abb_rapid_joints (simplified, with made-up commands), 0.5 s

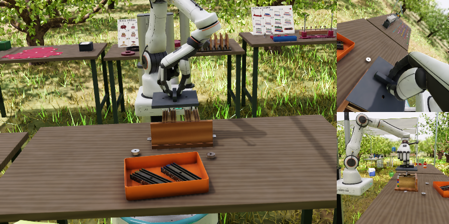R joints -28 10 101 -67 107 90, 522 99 202, 1 -1 -100, 1 -100 1, 10, tips 22 53 175, 33 84 177, 9 85 177, -14 60 80, -31 59 72. Torso joints 482. Base. Camera 2033 118 667, -94 -3 -34, -2 100 -5
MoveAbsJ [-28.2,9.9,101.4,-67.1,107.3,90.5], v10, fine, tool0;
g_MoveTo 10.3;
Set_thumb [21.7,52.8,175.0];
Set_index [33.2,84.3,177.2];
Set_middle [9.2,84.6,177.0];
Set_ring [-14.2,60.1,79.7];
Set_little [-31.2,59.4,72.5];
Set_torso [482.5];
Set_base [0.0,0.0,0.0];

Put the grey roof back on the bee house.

MoveAbsJ [-29.8,12.2,101.4,-65.1,105.3,93.7], v60, fine, tool0;
g_MoveTo 0.0;
Set_thumb [23.7,73.1,167.2];
Set_index [31.7,73.5,173.2];
Set_middle [7.9,74.4,171.7];
Set_ring [-14.5,59.6,80.1];
Set_little [-30.7,59.3,72.5];
Set_base [-0.1,0.1,0.0];
